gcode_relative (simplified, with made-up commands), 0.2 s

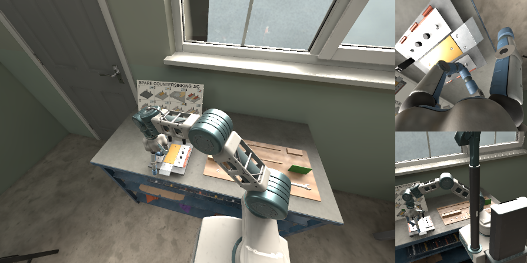R 383 471 88, 6 0 -100, -16 99 -1, 0, tips 0 -6 157, 104 0 153, 0 8 158, -104 0 153. Base. Camera 17 182 728, 65 16 -74, 24 -97 0

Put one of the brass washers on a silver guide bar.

G91 G1 X-2.9 Y13.0 Z-8.8 A0.1 B-0.1 C0.3 S0.0
M100 (ring) 1.6 0.0 0.9
